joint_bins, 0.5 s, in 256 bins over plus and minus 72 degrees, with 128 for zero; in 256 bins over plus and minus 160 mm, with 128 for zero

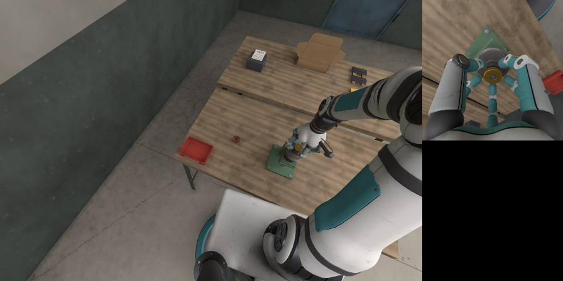R joints 5 15 127 1 38 -79, 467 -36 244, -1 1 -100, 29 96 0, 47, tips 0 -31 146, 30 -10 147, 18 26 146, -19 26 146, -31 -10 147. Torso joints 754. Camera 4 209 924, 47 16 -87, 33 -94 0

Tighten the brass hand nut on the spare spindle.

128 128 128 127 128 27 76 128 128 128 128 128 128 128 128 128 128 128 128 128 128 128 128
